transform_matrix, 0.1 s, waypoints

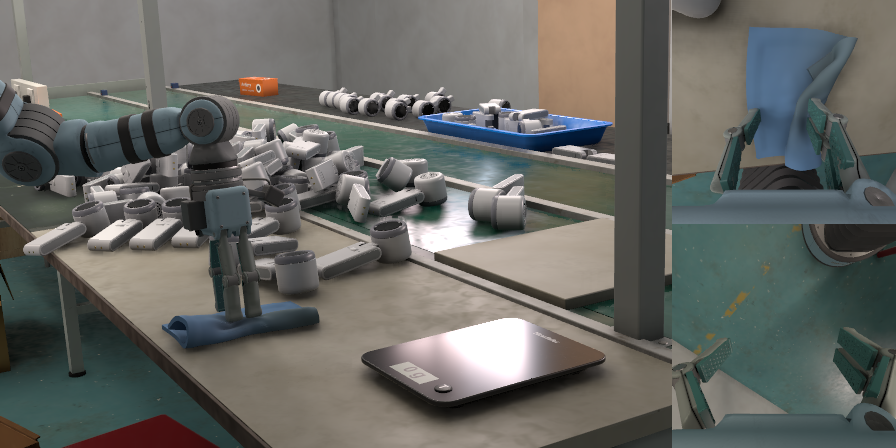R 430 -355 848, 0 0 -100, 0 100 0, 120. L 401 388 782, 8 -8 -99, 70 -71 11, 60. Camera 908 -738 1163, -30 93 -23, 95 29 -6
right matrix: -1.000 0.000 0.002 0.430 0.000 1.000 0.001 -0.355 -0.002 0.001 -1.000 0.848; gripper: 0.120
left matrix: 0.713 0.697 0.077 0.401 0.701 -0.709 -0.079 0.388 0.000 0.111 -0.994 0.782; gripper: 0.060

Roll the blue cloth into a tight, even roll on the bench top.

right matrix: -1.000 0.000 0.002 0.430 0.000 1.000 0.001 -0.354 -0.002 0.001 -1.000 0.849
left matrix: 0.713 0.698 0.066 0.401 0.701 -0.710 -0.071 0.388 -0.003 0.098 -0.995 0.797
